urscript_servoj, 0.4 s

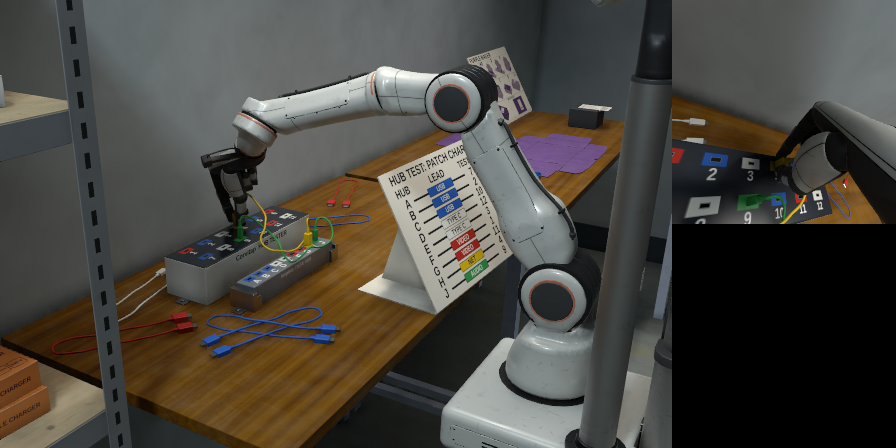R joints -4 27 81 -51 49 35, 795 -33 990, 4 -16 -99, 91 -41 10, 1, tips 14 48 176, 23 76 178, 9 64 89, -15 61 79, -31 60 72. Torso joints 436. Base. Camera -219 1150 1560, 50 -79 -36, -84 -54 1
servoj([-0.0700, 0.4641, 1.4136, -0.8829, 0.8551, 0.6138])
rq_move(254)
set_thumb([0.014, 0.048, 0.176])
set_index([0.023, 0.076, 0.178])
set_middle([0.009, 0.064, 0.089])
set_ring([-0.015, 0.061, 0.079])
set_little([-0.031, 0.060, 0.072])
set_torso([0.436])
set_base([0.000, 0.000, 0.0000])

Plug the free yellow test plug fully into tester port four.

servoj([-0.0708, 0.4647, 1.4119, -0.8826, 0.8583, 0.6137])
rq_move(244)
set_thumb([0.021, 0.046, 0.177])
set_index([0.021, 0.087, 0.178])
set_middle([0.009, 0.062, 0.100])
set_ring([-0.015, 0.058, 0.089])
set_little([-0.030, 0.056, 0.080])
set_base([0.000, 0.000, -0.0001])
